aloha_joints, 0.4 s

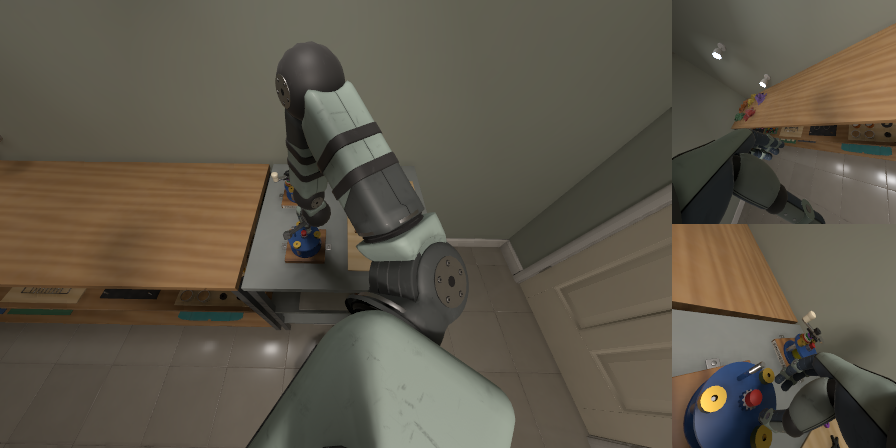R joints 128 17 -8 128 13 38 15, 422 -339 125, 0 0 -100, 87 -50 0, 34, tips 13 16 105, 20 62 106, 6 63 105, -8 34 55. L joints 151 49 52 106 68 -10 -37, 512 279 422, 0 0 -100, -100 0 0, 81, tips 13 10 103, 18 -89 104, 3 -89 105, -11 -90 102. Torso joints 812. Base. Head -54 55. Camera 98 -56 734, 33 -46 -82, -81 -59 0
[2.635, 0.860, 0.913, 1.847, 1.179, -0.169, -0.639, 1.00, 0.013, 0.010, 0.103, 0.018, -0.089, 0.104, 0.003, -0.089, 0.105, -0.011, -0.090, 0.102, 2.234, 0.292, -0.132, 2.240, 0.233, 0.667, 0.268, 0.42, 0.013, 0.016, 0.105, 0.020, 0.062, 0.106, 0.006, 0.063, 0.105, -0.008, 0.034, 0.055, 0.812, 0.000, 0.000, 0.000, -0.945, 0.961]

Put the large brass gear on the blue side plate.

[2.635, 0.860, 0.913, 1.846, 1.179, -0.169, -0.640, 1.00, 0.013, 0.010, 0.103, 0.018, -0.089, 0.104, 0.003, -0.089, 0.105, -0.011, -0.090, 0.102, 2.375, 0.679, -0.526, 2.379, -0.376, 0.747, -0.728, 0.61, 0.013, 0.009, 0.105, 0.020, 0.071, 0.106, 0.006, 0.071, 0.105, -0.008, 0.034, 0.055, 0.812, 0.000, 0.000, 0.000, -0.944, 0.961]
